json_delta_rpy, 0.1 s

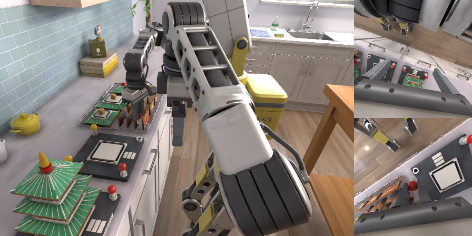R 349 -58 1044, 0 -1 -100, 46 89 -1, 23. L 200 260 1232, 0 0 -100, 0 100 0, 110. Base. Camera 206 669 1516, -1 -84 -55, -100 -2 4

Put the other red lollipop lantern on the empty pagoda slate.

{"right": {"position": {"x": 0.2, "y": 1.6, "z": -13.7}, "grip": 0.19}}
